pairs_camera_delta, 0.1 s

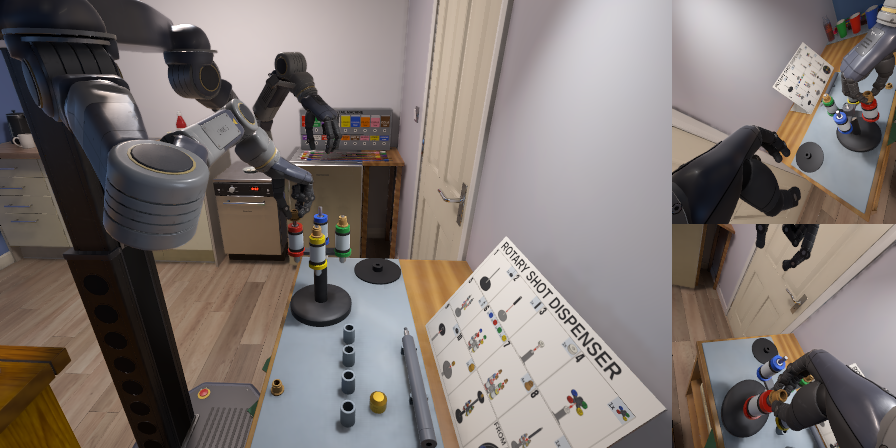R -95 -28 764, 4 91 40, 83 -26 50, 10, tips 15 32 124, 24 57 126, 6 58 125, -10 43 56, -22 42 51. L -41 -215 933, 0 91 41, -80 -24 54, 44, tips 15 -17 124, 24 -76 125, 6 -76 125, -10 -40 66, -22 -39 59. Base. Camera 565, 0 -91 -42

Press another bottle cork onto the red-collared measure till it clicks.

R: position x=+0 y=+0 z=+0 grip=-10 thumb thumb_x=+2 thumb_y=+17 thumb_z=-6 index index_x=-2 index_y=-9 index_z=-3 middle middle_x=+0 middle_y=-8 middle_z=-4 ring ring_x=+0 ring_y=+0 ring_z=+0 little little_x=+1 little_y=-1 little_z=+1 | L: position x=+0 y=+0 z=+0 thumb thumb_x=+0 thumb_y=+0 thumb_z=+0 index index_x=+0 index_y=+0 index_z=+0 middle middle_x=+0 middle_y=+0 middle_z=+0 ring ring_x=+0 ring_y=+0 ring_z=+0 little little_x=+1 little_y=+0 little_z=-1 | base forward=+0 left=+0 turn_left=+0.0
